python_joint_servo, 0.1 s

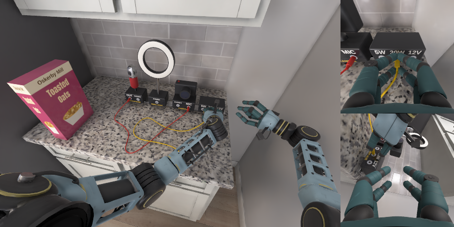R joints 52 1 1 35 90 -71 -110, 686 -45 142, 35 93 -2, -26 12 96, 25, tips 19 -21 131, 19 20 131, -19 21 131, -19 -21 131. L joints 34 -12 -24 64 -44 -52 143, 708 79 55, 88 21 -42, 22 -97 -2, 0, tips 18 6 130, 19 -5 130, -19 -9 131, -19 9 131. Torso joints 764. Base. Camera 128 35 554, 66 32 -68, 43 -90 0
right.servo_j([0.913, 0.018, 0.024, 0.604, 1.564, -1.237, -1.913])
right.gripper.move(0.025)
right.move_thumb(0.019, -0.021, 0.131)
right.move_index(0.019, 0.020, 0.131)
right.move_middle(-0.019, 0.021, 0.131)
right.move_ring(-0.019, -0.021, 0.131)
left.servo_j([0.588, -0.205, -0.416, 1.113, -0.772, -0.903, 2.501])
left.gripper.move(0.000)
left.move_thumb(0.018, 0.006, 0.130)
left.move_index(0.019, -0.005, 0.130)
left.move_middle(-0.019, -0.009, 0.131)
left.move_ring(-0.019, 0.009, 0.131)
torso.move(0.764)
base.move(0.000, 0.000, 0.000)

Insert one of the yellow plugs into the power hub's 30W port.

right.servo_j([0.918, 0.018, 0.025, 0.592, 1.564, -1.237, -1.918])
right.move_thumb(0.019, -0.021, 0.132)
left.servo_j([0.600, -0.204, -0.413, 1.093, -0.774, -0.892, 2.508])
left.move_thumb(0.018, -0.001, 0.127)
left.move_index(0.019, 0.005, 0.125)
left.move_middle(-0.019, 0.005, 0.125)
left.move_ring(-0.019, -0.005, 0.125)
